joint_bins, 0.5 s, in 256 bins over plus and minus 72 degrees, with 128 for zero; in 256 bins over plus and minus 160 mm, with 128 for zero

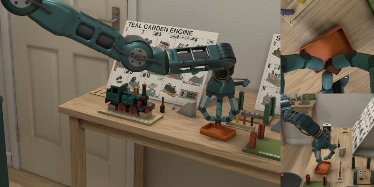R joints 35 54 39 37 -79 109, 596 -288 851, 0 0 -100, -84 -54 0, 18, tips 0 -15 134, 16 9 137, -16 9 137. Torso joints 637. Base. Camera -600 -1058 1433, 69 64 -33, 69 -73 2

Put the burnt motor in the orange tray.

128 133 104 131 143 116 7 128 128 128 128 128 128 128 128 128 128 128 128 128
